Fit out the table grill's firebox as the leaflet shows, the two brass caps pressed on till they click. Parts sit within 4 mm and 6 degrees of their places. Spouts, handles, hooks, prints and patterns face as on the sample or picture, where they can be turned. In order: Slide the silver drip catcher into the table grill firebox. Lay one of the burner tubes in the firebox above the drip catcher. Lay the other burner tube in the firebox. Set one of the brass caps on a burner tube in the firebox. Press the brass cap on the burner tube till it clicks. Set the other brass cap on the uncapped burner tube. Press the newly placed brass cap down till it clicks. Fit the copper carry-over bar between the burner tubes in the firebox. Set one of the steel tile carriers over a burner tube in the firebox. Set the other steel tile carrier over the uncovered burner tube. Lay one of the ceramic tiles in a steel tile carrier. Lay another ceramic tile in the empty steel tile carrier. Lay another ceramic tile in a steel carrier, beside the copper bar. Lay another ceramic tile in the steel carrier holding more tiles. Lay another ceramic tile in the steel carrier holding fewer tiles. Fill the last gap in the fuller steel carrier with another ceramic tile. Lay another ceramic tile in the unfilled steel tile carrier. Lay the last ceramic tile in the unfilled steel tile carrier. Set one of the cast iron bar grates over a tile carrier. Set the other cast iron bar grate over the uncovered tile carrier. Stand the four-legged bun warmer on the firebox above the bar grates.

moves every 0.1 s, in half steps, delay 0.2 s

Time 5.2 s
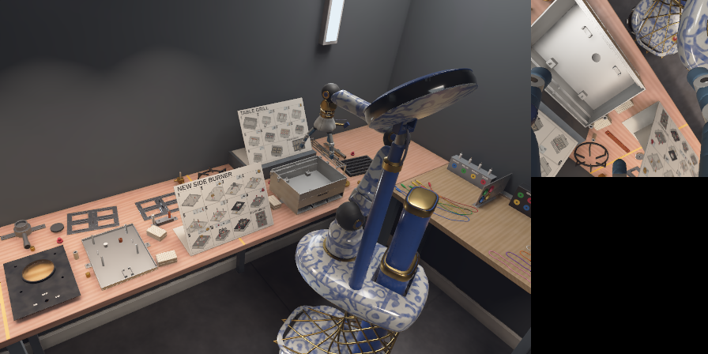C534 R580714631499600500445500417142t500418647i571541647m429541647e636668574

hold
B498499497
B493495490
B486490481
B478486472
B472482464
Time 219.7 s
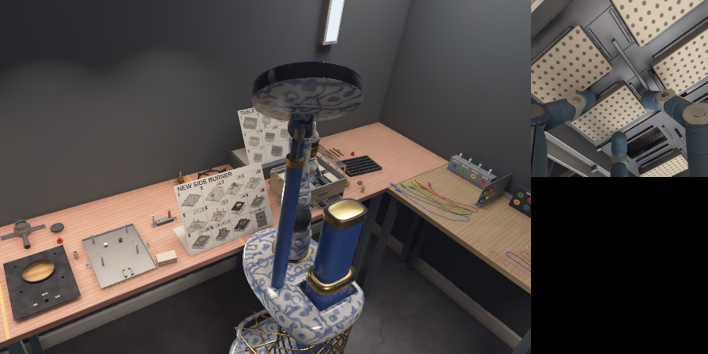C534 R575771644506599511555487583054t500463647i529517647m470517647e547663574

Rt500501500
R500488500498500499500
R499468497
R493446489500494500500i502501500m499501500
R481428477500484500500t500499500
R465432465497468501500
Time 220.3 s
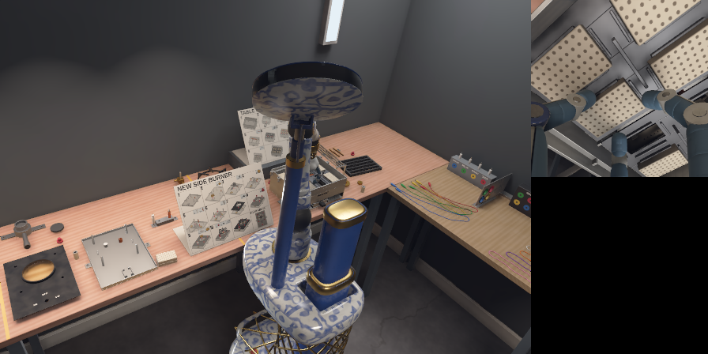C534 R575768644507599510555488583055t500464647i530517647m469517647e547663572

R448454453497450501500
R438476445496438501500
R435484442496432501500
R437486443495432503500
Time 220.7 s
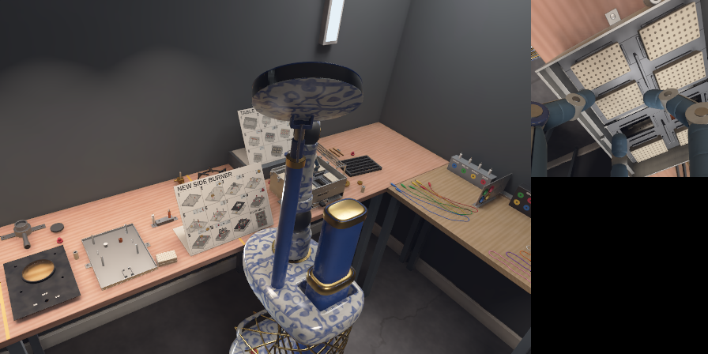C534 R569755638504599511539488591057t500463647i531518647m468518647e551659557

R437488443495434503500
R435488442494434500500
R434488444494432500500
R436488445496432501500
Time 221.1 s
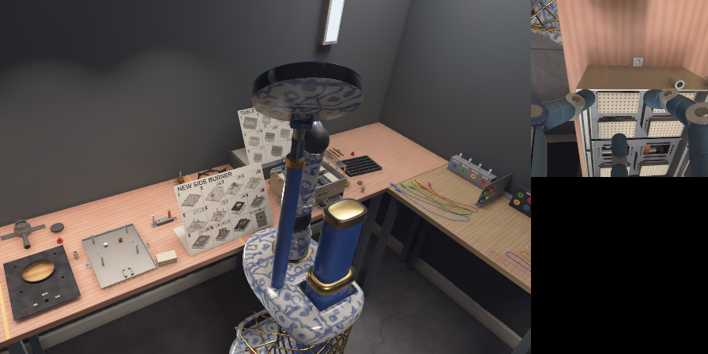C534 R553751624498600509485490598057t500463647i531518647m468518647e556658543

R437488443496432501500
R435486442496432499500
R434488444496434499500
R434488444496434499500
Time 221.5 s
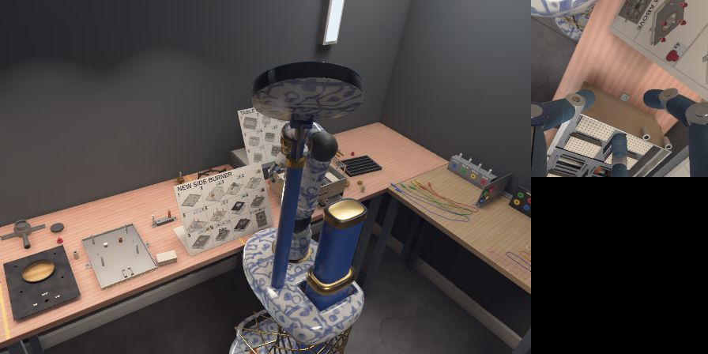C534 R539749612495600505439493579057t500463647i531518647m468518647e562659534

R434488444496432499500
R434488444496432499500
R433488443497432497500
R433486441497432497500
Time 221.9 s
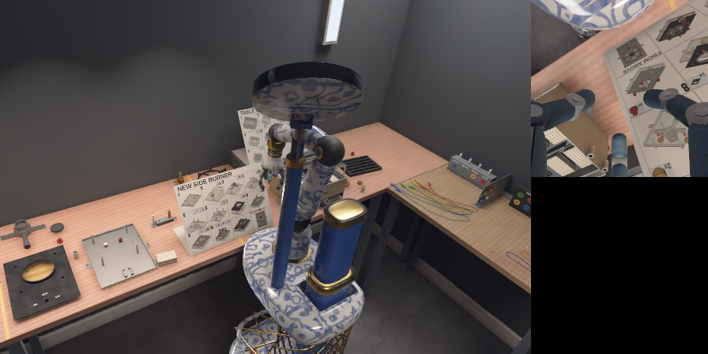C534 R525746600496600502408496540057t500463647i531518647m468518647e567661531

R433486441496434499500
R433488443498434499500
R433490443499432497500
R433492443499432497500
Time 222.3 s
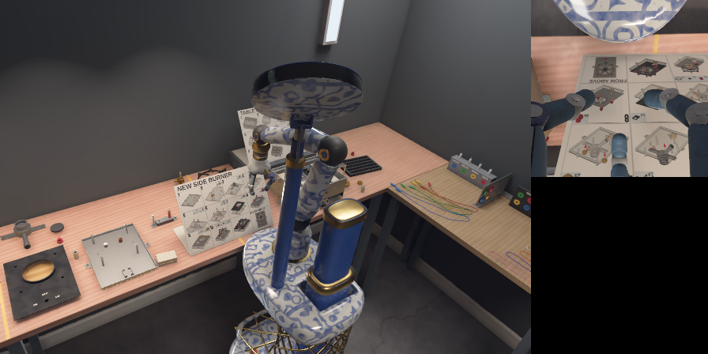C534 R511743587499600499400499491057t500463647i531518647m468518647e569661533

R432494445498434499500
R433496448500434500500
R431500447500432500500
R431504449500432500500
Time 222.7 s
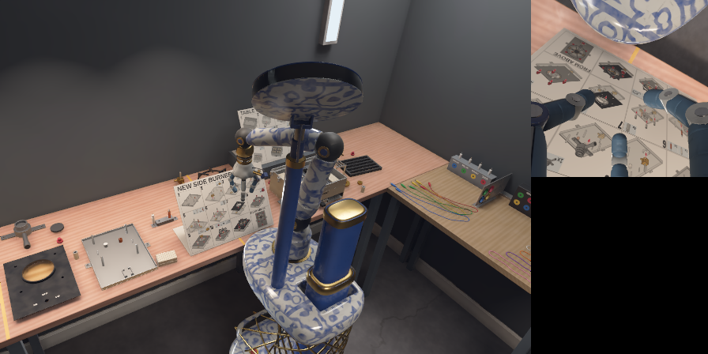C534 R499741576501600499414501449057t500463647i531518647m468518647e566660538

R432506452499434502500
R431510454499434502500
R433512454500434500500
R431516455499434502500
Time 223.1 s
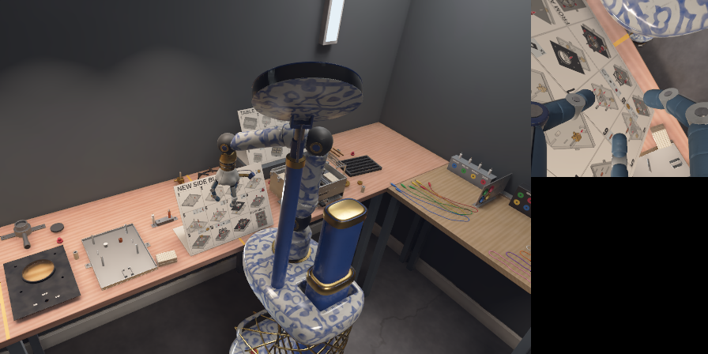C534 R482742564502600501455502411057t500463647i531518647m468518647e557658542

R430518457497434501500
R429522459497434501500
R429526461497434501500
R429528461499434502500
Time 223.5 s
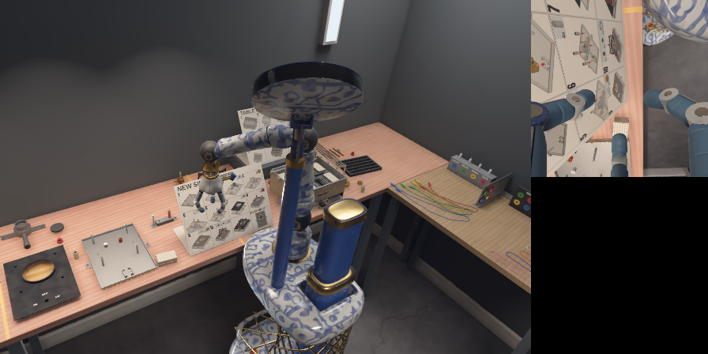C534 R467745554501600502504502400057t500463647i531518647m468518647e544658545

R428530463499434502500
R427534465497434501500
R427536467496434501500
R428538469497436501500e428528501
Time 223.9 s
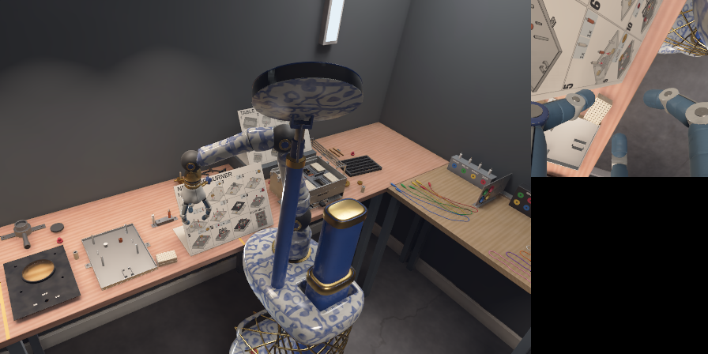C534 R451751546500600502552501414057t500463647i531518647m468518647e528661547

R432536471497440501500e433532498
R443530474497450501500
R459522484499464502500
R475512492499478502500
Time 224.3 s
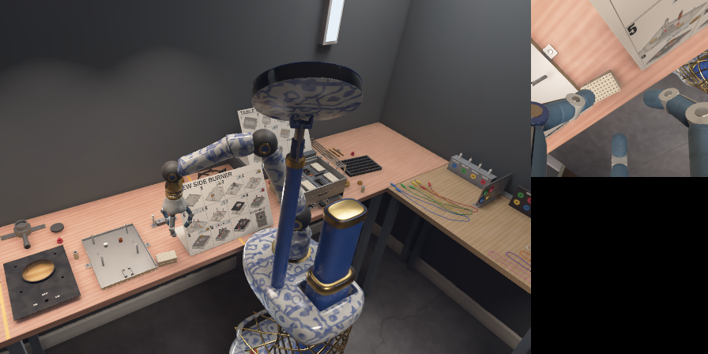C534 R436759538501600500586499448057t500463647i531518647m468518647e512668547

R491504495
R498500499499498502500
hold
hold
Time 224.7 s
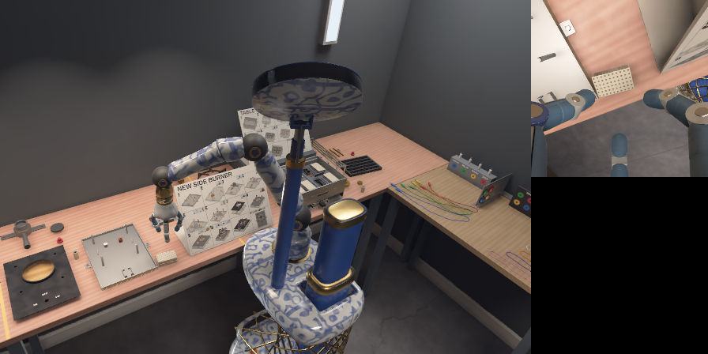C534 R430762536500600500594499465057t500463647i531518647m468518647e505671548

R501516503t500496500i504502500m497502500
R502532501
R500538500
R500538500t500499500
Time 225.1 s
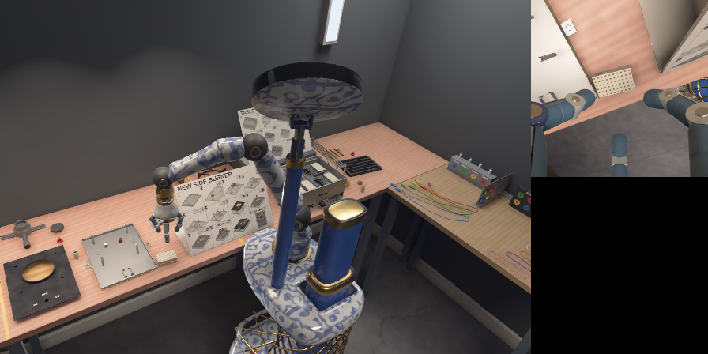C534 R430763536500600499594500465059t500462647i532519647m468519647e505671548

R500540500
R501540498
R501538498
R501538498
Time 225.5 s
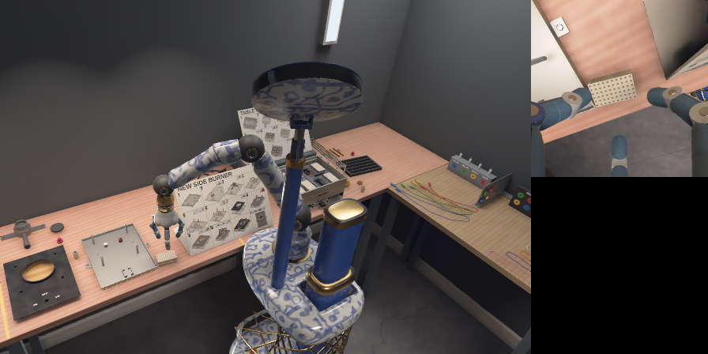C534 R430772536500600500594500465065t500459647i535520647m465520647e502674548

R502538501
R500538500
R500536500
R500534500
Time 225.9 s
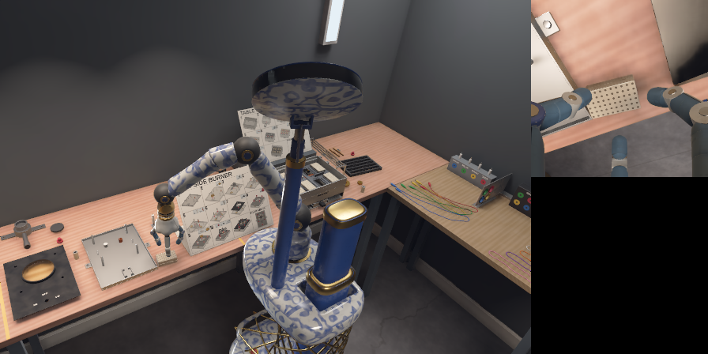C534 R430781536500600500594500465065t500459647i535520647m465520647e499676548

R500530500
R500524500
R500512500
R502504501
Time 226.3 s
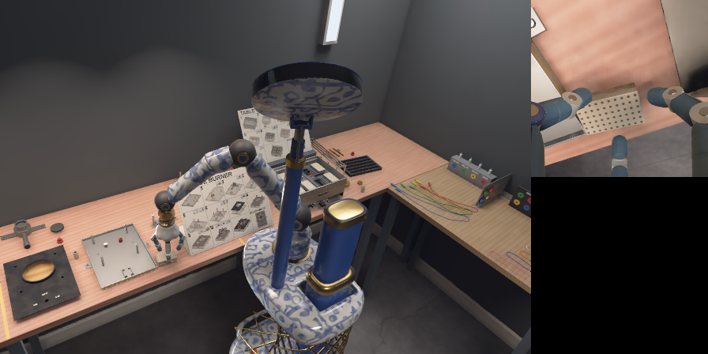C534 R430788536500600500594500465065t500459647i535520647m465520647e496679548

hold
hold
Rt500503500i497498500m503498500
Rt500508500i492495500m505497500
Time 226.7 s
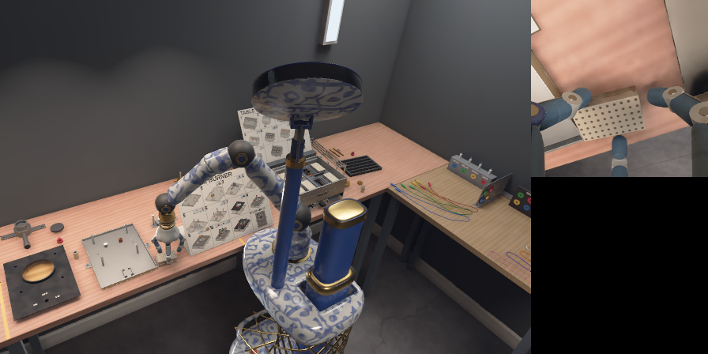C534 R430790536500600500594500465065t500459647i535520647m465520647e495679548

Rt500511500i494496500
Rt500505500i495497500m505497500
Rt500501500m502499500
Rt500503499i494497498m506495498
Rt500507497i490495496m510493496
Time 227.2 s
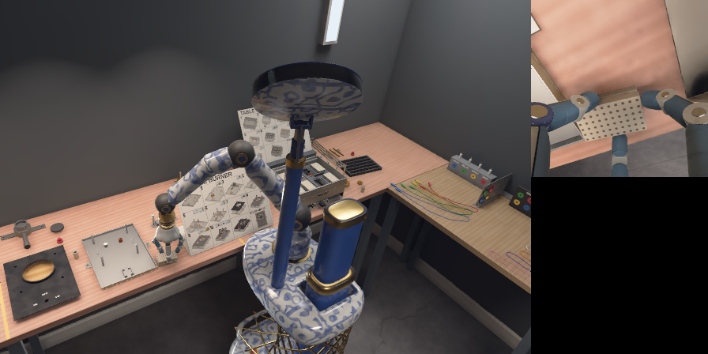C534 R430790536500600500594500465052t500468647i529517647m469518647e495679548

Rt500509497i489494496m512492496
Rm512493496
hold
R500494500i490496497
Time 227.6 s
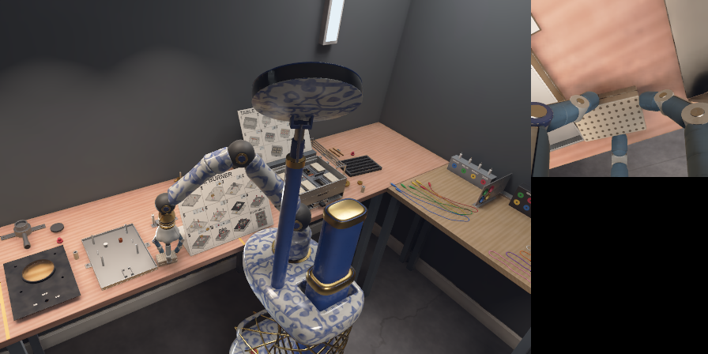C534 R430790536500600500594500465049t500468646i527515646m471517647e495679548

R500476500
R500454500m511492496
R500426500e530474491
R502406501
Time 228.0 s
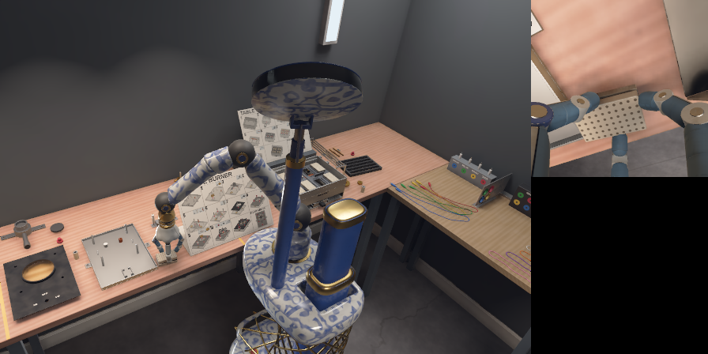C534 R430788536500600500594500465048t500468646i527515646m471517647e496679549

R506394502500504500500
R512392508501510498500
R531400521501524498500
R550414532501542498500
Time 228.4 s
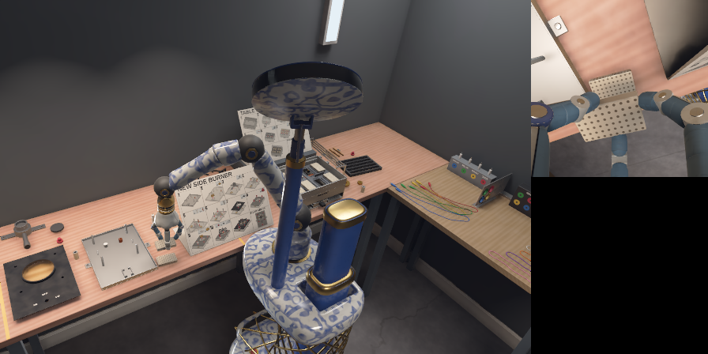C534 R430772535499600500594500465048t500468646i527515646m471517647e504672548

R569438545499556497500
R580460550499564497500
R583474554499568497500
R585480554499570497500
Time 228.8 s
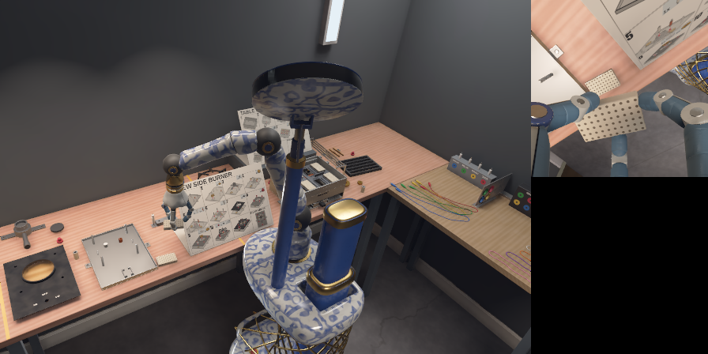C534 R440751542500600499580500440048t500468646i527515646m471517647e518665548

R584484556499570497500i490497497m511492496
R586484557499570497500
R585484554497570497500
R585484554497568497500
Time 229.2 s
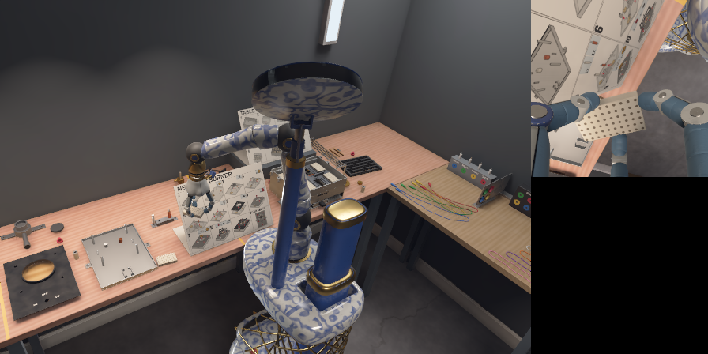C534 R458746553500600498540498408048t500468646i527515646m471517647e536659547

R585484554499568497500
R587482555499570497500
R585482554499570497500
R584484556499570497500
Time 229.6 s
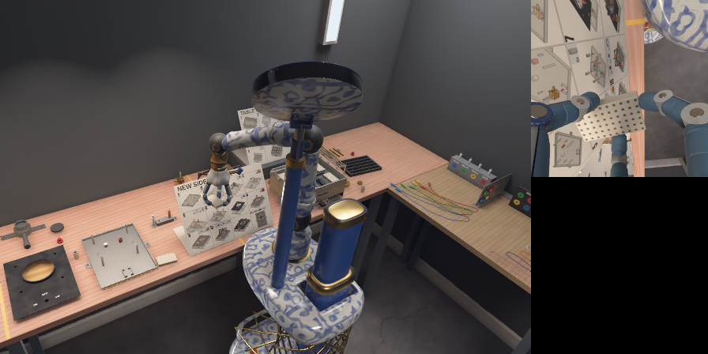C534 R474743563499600495496495400048t500468646i526515646m470517647e553658544

R584484556499570497500
R585484554498570499500e547510474
R587488555500570500500
R586490557501568498500
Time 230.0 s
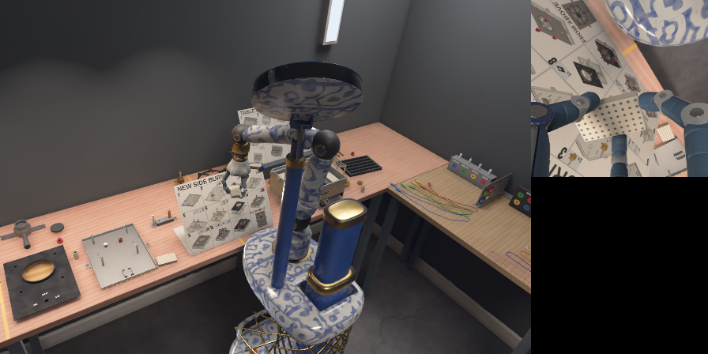C534 R495738576497600494442493419048t500468646i526515646m470517647e565660538

R584492558499568497500i491498498m511492496
R583494560499570497500
R583498562499570497500
R583502562499570496500
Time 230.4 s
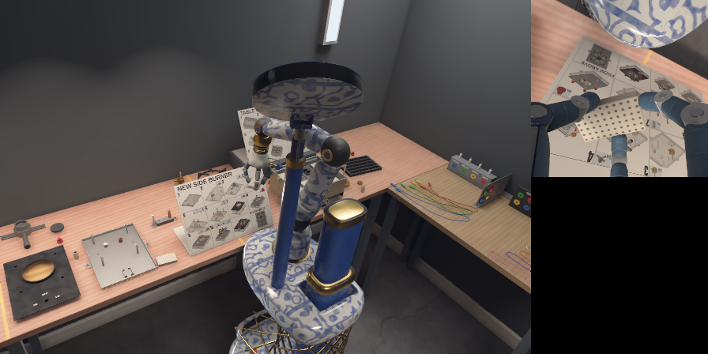C534 R511736587494600495412492452048t500468646i526515646m470517647e572662532

R584506564499570496500
R583510566497570497500
R583514568497570497500
R582518570497568495500
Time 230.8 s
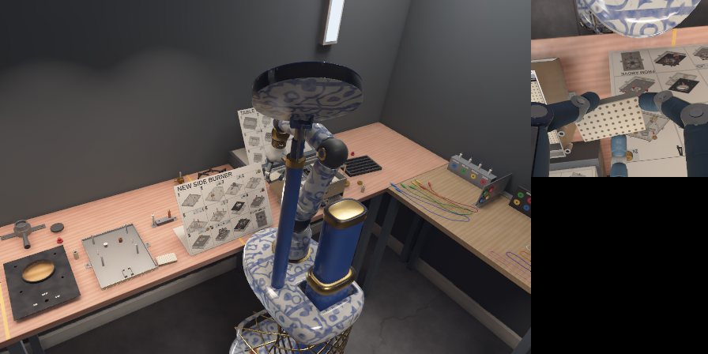C534 R531736602493600497401493509048t500468646i526515646m470516647e568661530

R582522570497568495500
R583524572495570496500
R581528574494568498500i492497498
R581532574494568498500
